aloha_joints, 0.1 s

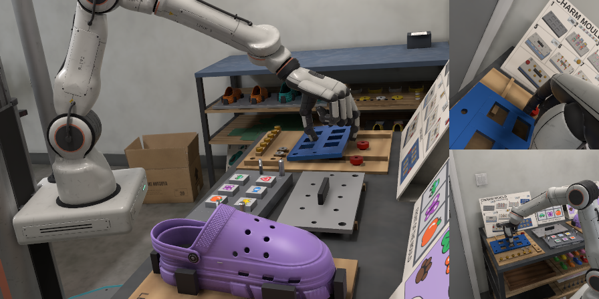R joints -3 15 105 -49 30 49, 718 -8 836, 9 -4 -100, 93 -36 10, 49, tips 22 17 176, 21 114 178, 9 62 105, -14 57 94, -30 56 84. Torso joints 333. Base. Camera 481 -1199 1224, -3 95 -31, 99 0 -11
[-0.059, 0.260, 1.837, -0.848, 0.518, 0.857, 0.36, 0.022, 0.017, 0.176, 0.021, 0.114, 0.178, 0.009, 0.062, 0.105, -0.014, 0.057, 0.094, -0.030, 0.056, 0.084, 0.333, 0.000, 0.000, 0.000]

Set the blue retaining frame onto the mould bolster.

[-0.059, 0.259, 1.838, -0.848, 0.518, 0.857, 0.24, 0.023, 0.045, 0.173, 0.024, 0.088, 0.175, 0.009, 0.062, 0.100, -0.014, 0.057, 0.090, -0.030, 0.056, 0.080, 0.333, 0.000, 0.000, 0.000]
